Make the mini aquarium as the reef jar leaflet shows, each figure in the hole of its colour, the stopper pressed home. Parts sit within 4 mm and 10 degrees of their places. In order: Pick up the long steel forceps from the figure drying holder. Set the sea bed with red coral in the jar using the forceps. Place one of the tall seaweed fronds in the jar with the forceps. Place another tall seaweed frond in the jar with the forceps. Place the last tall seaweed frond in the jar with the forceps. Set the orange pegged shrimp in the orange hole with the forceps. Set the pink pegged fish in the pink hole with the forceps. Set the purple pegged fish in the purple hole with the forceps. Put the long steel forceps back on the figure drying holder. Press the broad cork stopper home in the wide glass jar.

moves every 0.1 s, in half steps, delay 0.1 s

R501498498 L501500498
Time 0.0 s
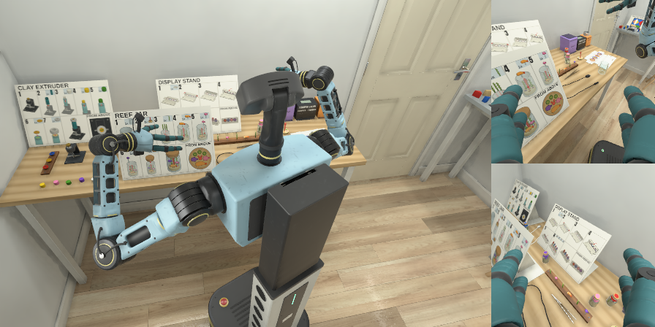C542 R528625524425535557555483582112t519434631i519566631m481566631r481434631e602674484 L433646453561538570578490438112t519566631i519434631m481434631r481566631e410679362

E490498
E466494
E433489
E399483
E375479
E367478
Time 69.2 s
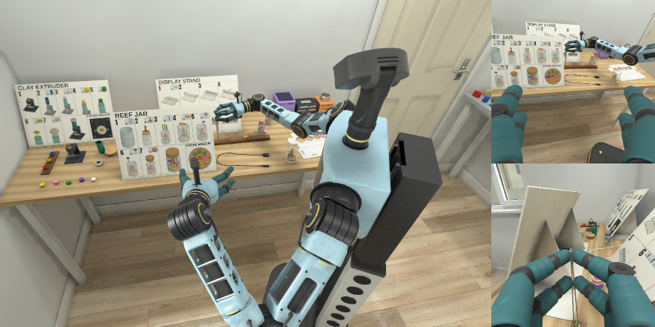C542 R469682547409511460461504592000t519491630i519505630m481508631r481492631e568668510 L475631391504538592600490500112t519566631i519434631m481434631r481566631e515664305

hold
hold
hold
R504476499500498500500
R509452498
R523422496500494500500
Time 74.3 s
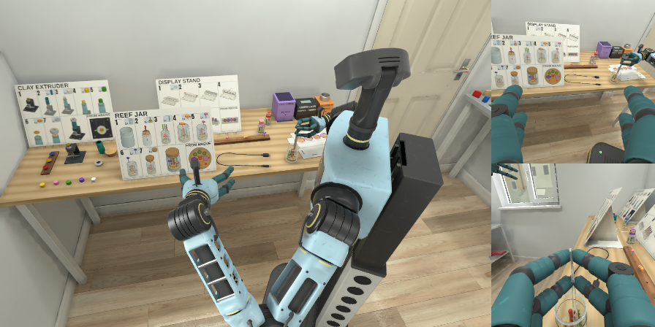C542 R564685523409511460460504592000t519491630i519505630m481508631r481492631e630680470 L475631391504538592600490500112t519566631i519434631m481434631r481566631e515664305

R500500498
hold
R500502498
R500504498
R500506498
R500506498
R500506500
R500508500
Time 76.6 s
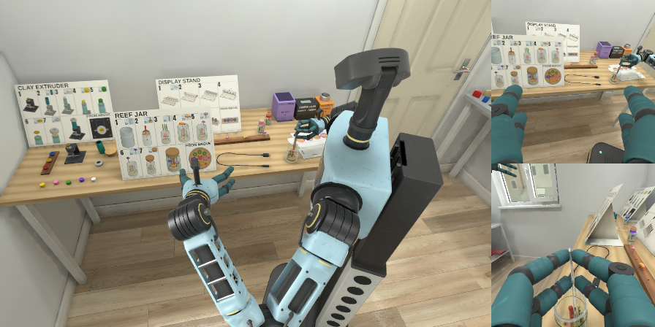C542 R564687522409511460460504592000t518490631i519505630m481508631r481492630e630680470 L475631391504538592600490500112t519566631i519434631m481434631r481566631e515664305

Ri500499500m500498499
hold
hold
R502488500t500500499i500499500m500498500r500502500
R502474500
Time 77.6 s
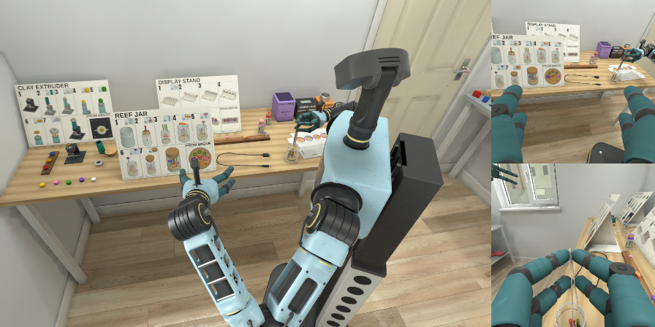C542 R564676523409511460460504592001t518489631i519506630m481509631r481491631e631679471 L475631391504538592600490500112t519566631i519434631m481434631r481566631e515664305

R412464556500510502500t500501500
R387480566500512500500
R374488569500512500500
R368492570500512500500
R367494568500514500500e440498576
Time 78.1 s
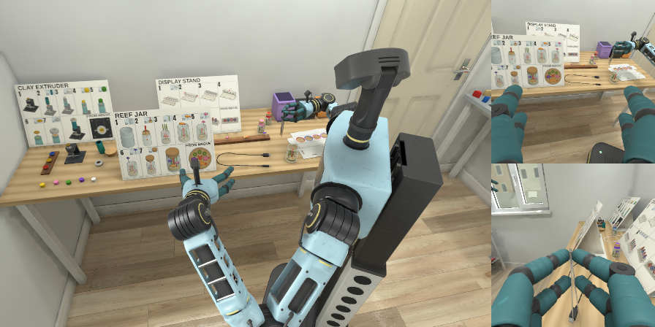C542 R546670534407511465465505594001t518489631i519506630m481509631r481490631e626680482 L475631391504538592600490500112t519566631i519434631m481434631r481566631e515664305

R367498568500514500500e437494573
R367502566502514500500
R367510566502516500500
R371522565502516500500
R387546556502516498500
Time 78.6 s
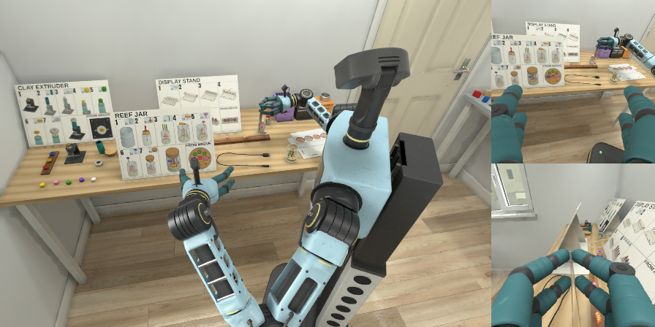C542 R520670547405510472472505596001t518489631i519506630m481509631r481490631e613679497 L475631391504538592600490500112t519566631i519434631m481434631r481566631e515664305

R410570546500516498500
R441582529
R466578516500510500500
R485556505
hold
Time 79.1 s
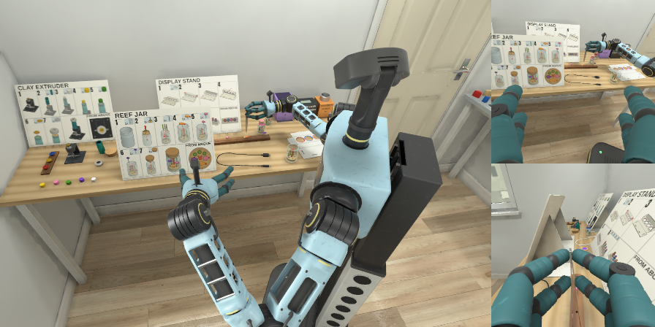C542 R506683555403510479479505598001t518489631i519506630m481509631r481490631e600679502 L475631391504538592600490500112t519566631i519434631m481434631r481566631e515664305

R498514498
hold
hold
R502500498500500498500
hold
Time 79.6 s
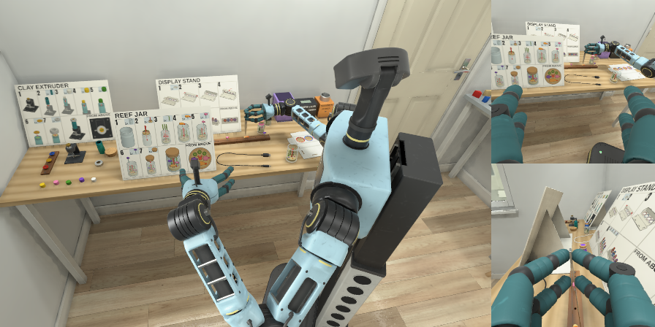C542 R505686555403510480480504598001t518489631i519506630m481509631r481490631e599680501 L475631391504538592600490500112t519566631i519434631m481434631r481566631e515664305

hold
Rm500501500r500500499
hold
hold
Rr500501500
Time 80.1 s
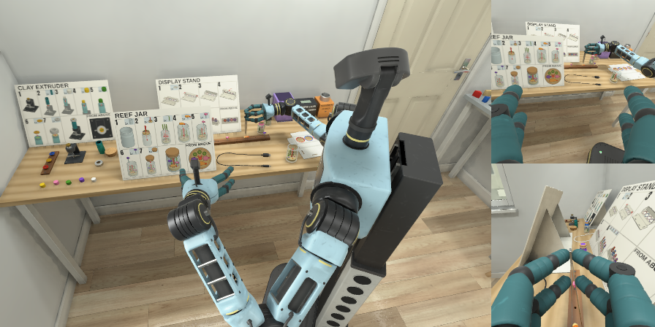C542 R505686555403511480480505598001t518489631i519506630m481510632r481490631e599680501 L475631391504538592600490500112t519566631i519434631m481434631r481566631e515664305

hold
hold
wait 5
R502496498
hold
hold
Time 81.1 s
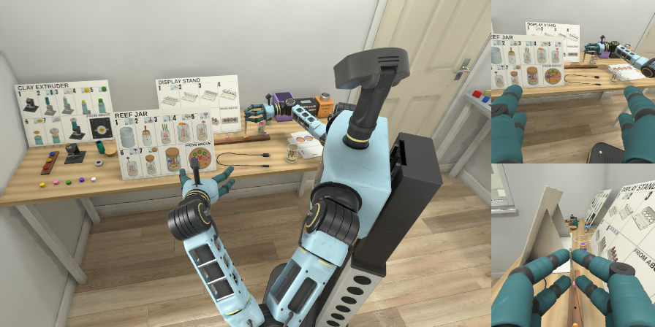C542 R505686555403511480480505598001t518489631i519506630m481511632r481490631e599680501 L475631391504538592600490500112t519566631i519434631m481434631r481566631e515664305

hold
hold
Rt500501499m500497499r500502499
hold
hold
Rt500501500m500498499
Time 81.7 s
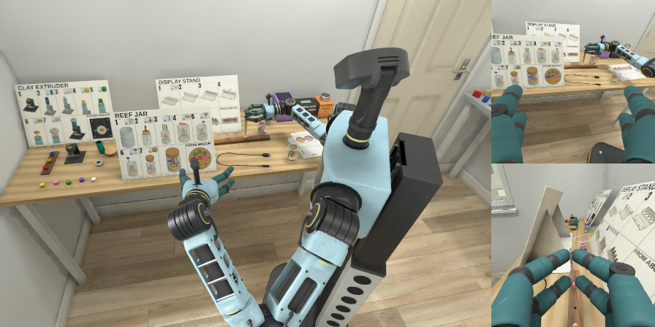C542 R505685555403511480480505598000t518490631i519506630m481510631r481490631e599680501 L475631391504538592600490500112t519566631i519434631m481434631r481566631e515664305

hold
hold
hold
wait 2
R503510496
R503522494
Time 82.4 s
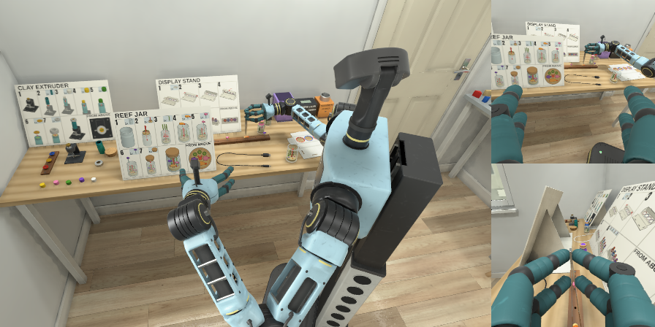C542 R505685555403511480480505598000t518490631i519506630m481510631r481490631e599680501 L475631391504538592600490500112t519566631i519434631m481434631r481566631e515664305

R503528493
R503526494
R503518496
hold
Rm500499500
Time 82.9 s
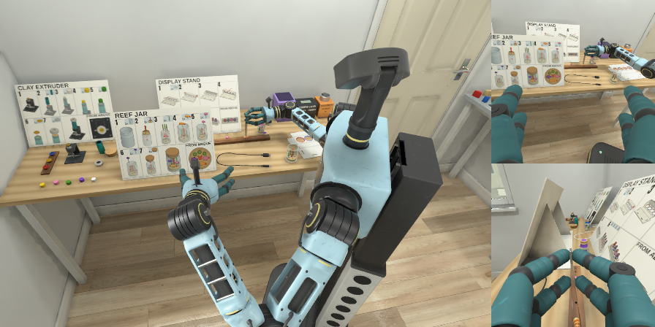C542 R506690554403511480480504598000t518490631i519506630m481510631r481490631e599681500 L475631391504538592600490500112t519566631i519434631m481434631r481566631e515664305

hold
hold
Rt500502499i500497499m500496499r500503499
Rt500505498i500492497m500491496r500508497
Rt500508497i500488494m500487494r500513495
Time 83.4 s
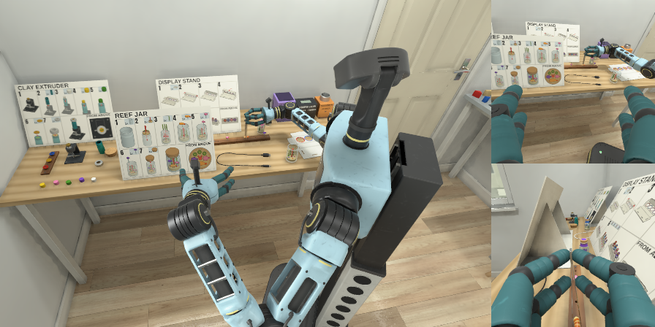C542 R506690554403511480480505598000t518490631i519506630m481509631r481490631e599681500 L475631391504538592600490500112t519566631i519434631m481434631r481566631e515664305

hold
Rr500512495
Rt500507497
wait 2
R502496498
R502492498
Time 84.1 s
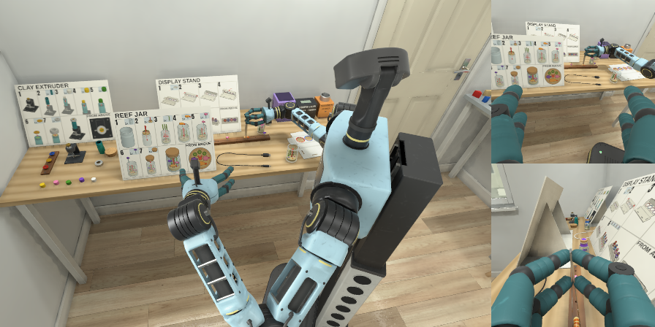C542 R506690554403511480480505598000t518491630i519505630m481508631r481492631e599681500 L475631391504538592600490500112t519566631i519434631m481434631r481566631e515664305

R502486498
R500480498
R500466498
R500454498
R502444498
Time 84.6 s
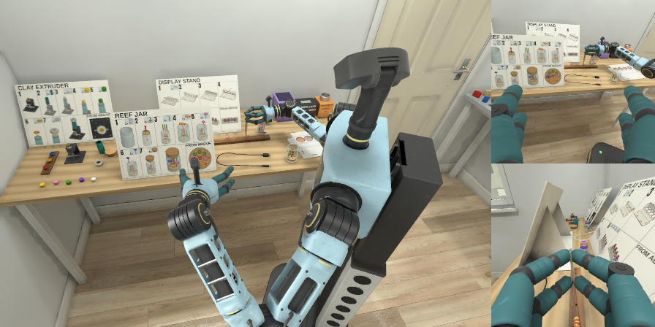C542 R506687554403511480480505598000t518491630i519505630m481508631r481492631e599681500 L475631391504538592600490500112t519566631i519434631m481434631r481566631e515664305

R502440498
R502454498e514490513
R502470498e510492510
hold
hold
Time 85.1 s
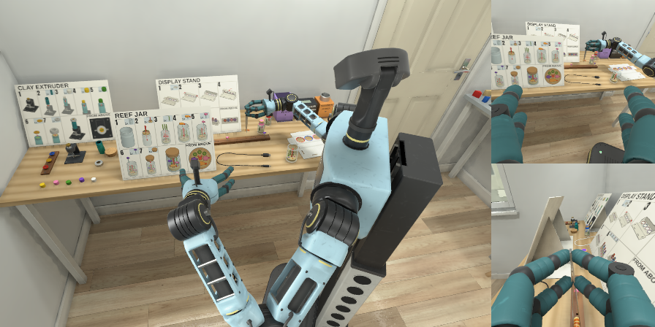C542 R506679554403511480480505598000t518491630i519505630m481508631r481492631e602679502 L475631391504538592600490500112t519566631i519434631m481434631r481566631e515664305

hold
hold
R503478496
R507454493500498500500
R519424485498494500500
R534408472498492500500
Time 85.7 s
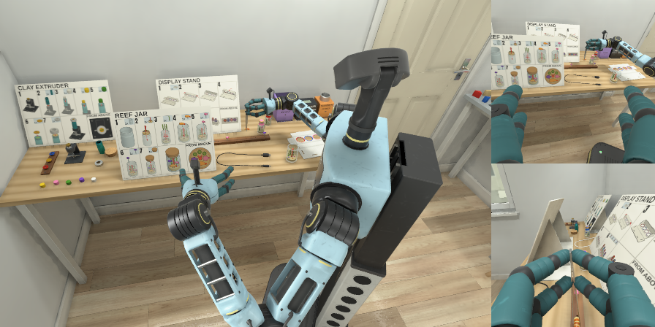C542 R506676554403511480480504598000t518491630i519505630m481508631r481492631e603679502 L475631391504538592600490500112t519566631i519434631m481434631r481566631e515664305

R559412457498490500500
R583430441498490500500
R603456430496490499500
R615474424496492499500
R621490424
